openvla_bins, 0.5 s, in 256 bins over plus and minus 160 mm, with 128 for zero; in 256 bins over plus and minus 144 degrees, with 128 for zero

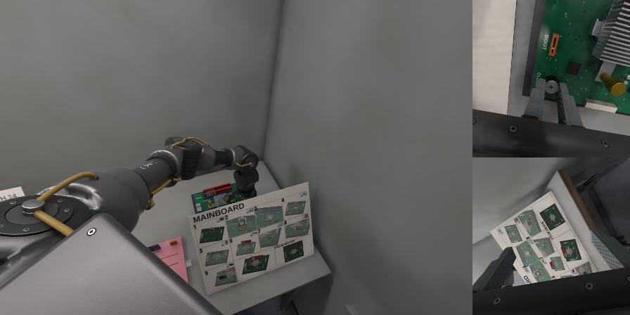R 262 417 497, -6 -22 97, -16 97 21, 110. L 36 221 906, 0 72 69, -33 -65 68, 18. Base. Head 34 43. Camera 1625, 0 -73 -69

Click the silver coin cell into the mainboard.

128 128 128 128 128 128 255 128 131 131 128 128 128 0 128 128 128 128 128
